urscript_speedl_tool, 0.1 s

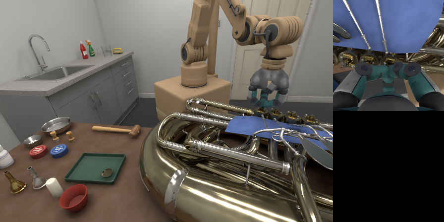R 302 268 484, -1 100 0, -54 0 84, 0, tips 0 -10 109, 9 5 110, -9 5 110. Camera 511, -4 49 87, 100 8 0

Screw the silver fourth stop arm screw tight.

speedl(in_tool([-0.006, 0.002, -0.005, 0.00, 0.00, 0.00]), a=5)
rq_move(255)
set_thumb([0.000, 0.000, 0.000])
set_index([0.000, 0.000, 0.000])
set_middle([0.000, 0.000, 0.000])
